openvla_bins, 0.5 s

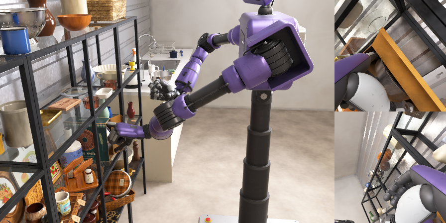R -26 -120 1960, 2 29 -96, -84 -51 -18, 39, tips 26 49 217, 42 115 219, 11 115 219, -17 70 116, -38 68 104. L -351 214 1947, -66 71 23, 74 61 27, 105, tips 59 -30 218, 46 -253 166, 9 -70 112, -17 -66 102, -39 -65 96. Camera 983, -2 -93 -36

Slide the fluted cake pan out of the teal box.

94 158 159 113 181 81 60 128 128 128 128 128 128 128 128 128 128 128 128 128 128 128 153 134 128 130 133 115 139 128 128 128 129 132 134 128 128 128 128 128 128 128 128 128
